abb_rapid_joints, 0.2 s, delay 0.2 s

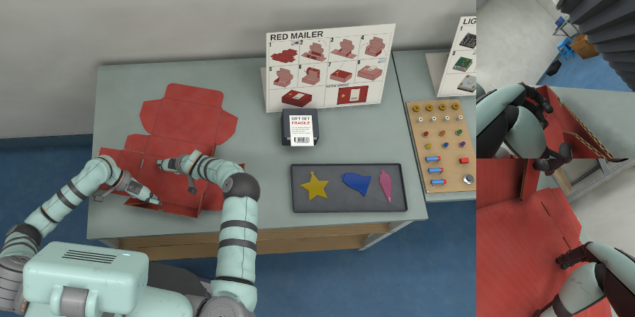R joints 94 16 -126 68 13 9 67, 508 55 12, 22 2 -98, 2 100 2, 81, tips 13 -11 103, 17 89 104, 4 90 106. L joints 23 33 -28 101 110 -88 -40, 370 89 54, -4 -27 -96, 16 95 -28, 30, tips 12 -10 91, 13 -68 91, 5 -37 62. Torso joints 254. Base. Camera 66 -250 1395, 35 7 -93, 20 -98 1
T_ROB_R: MoveAbsJ [93.6,15.5,-126.0,67.6,12.7,8.6,66.8], vmax, fine, tool0;
T_ROB_R: g_MoveTo 80.6;
T_ROB_R: Set_thumb [12.9,-10.6,103.2];
T_ROB_R: Set_index [17.3,88.6,104.4];
T_ROB_R: Set_middle [3.5,89.8,105.8];
T_ROB_L: MoveAbsJ [23.0,32.8,-27.5,101.2,110.4,-88.4,-40.4], vmax, fine, tool0;
T_ROB_L: g_MoveTo 30.1;
T_ROB_L: Set_thumb [12.0,-9.9,90.7];
T_ROB_L: Set_index [13.2,-68.3,91.3];
T_ROB_L: Set_middle [5.1,-36.8,62.1];
Set_torso [254.0];
Set_base [0.0,0.0,0.0];

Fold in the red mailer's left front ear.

T_ROB_R: MoveAbsJ [93.4,14.1,-127.4,65.9,12.9,9.4,67.5], vmax, fine, tool0;
T_ROB_R: g_MoveTo 72.2;
T_ROB_R: Set_thumb [15.4,-7.0,104.6];
T_ROB_R: Set_index [17.0,87.8,104.9];
T_ROB_R: Set_middle [4.5,89.8,105.8];
T_ROB_L: MoveAbsJ [21.6,32.1,-28.1,101.8,108.7,-87.3,-40.9], vmax, fine, tool0;
T_ROB_L: Set_thumb [13.0,-9.9,90.7];
T_ROB_L: Set_index [13.2,-68.4,91.3];
T_ROB_L: Set_middle [5.1,-36.8,62.4];
Set_base [0.1,0.2,0.0];
